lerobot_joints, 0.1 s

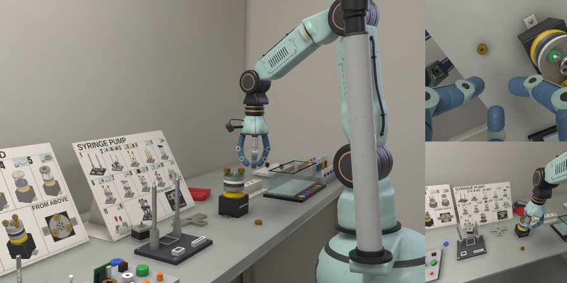R joints 11 -6 124 2 55 49, 322 -60 1093, 0 0 -100, 49 -87 0, 27, tips 0 -22 147, 19 11 147, -19 11 147. Torso joints 290. Base. Camera -259 1156 1340, 51 -85 -13, -86 -52 1
{"j1.pos": 10.7, "j2.pos": -6.0, "j3.pos": 124.0, "j4.pos": 1.6, "j5.pos": 55.2, "j6.pos": 49.2, "grip.pos": 19, "thumb_x.pos": 0.0, "thumb_y.pos": -21.6, "thumb_z.pos": 146.9, "index_x.pos": 18.7, "index_y.pos": 11.5, "index_z.pos": 146.6, "middle_x.pos": -18.9, "middle_y.pos": 10.7, "middle_z.pos": 146.7, "t1.pos": 289.7, "forward.pos": 0.0, "left.pos": 0.0, "turn_left.pos": 0.0}

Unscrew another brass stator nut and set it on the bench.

{"j1.pos": 11.4, "j2.pos": -2.1, "j3.pos": 118.9, "j4.pos": 1.7, "j5.pos": 56.5, "j6.pos": 75.4, "grip.pos": 19, "thumb_x.pos": 0.0, "thumb_y.pos": -21.6, "thumb_z.pos": 147.0, "index_x.pos": 18.4, "index_y.pos": 11.4, "index_z.pos": 146.4, "middle_x.pos": -18.3, "middle_y.pos": 10.8, "middle_z.pos": 146.7, "t1.pos": 289.7, "forward.pos": -0.2, "left.pos": 0.1, "turn_left.pos": 0.0}
